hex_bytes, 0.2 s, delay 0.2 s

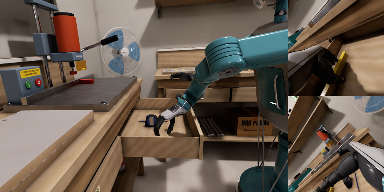R 214 167 988, -43 -5 -90, -89 -13 44, 96, tips 15 -12 123, 21 106 124, 4 106 125. L 65 358 686, -28 96 4, 81 21 55, 52, tips 15 -13 125, 21 -80 126, 4 -80 125. Camera 412, -1 26 97, 100 6 0

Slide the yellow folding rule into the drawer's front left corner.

80080080080080080000080080080080080080080080080081685583B7986CCA9674D800800800800800800800800800
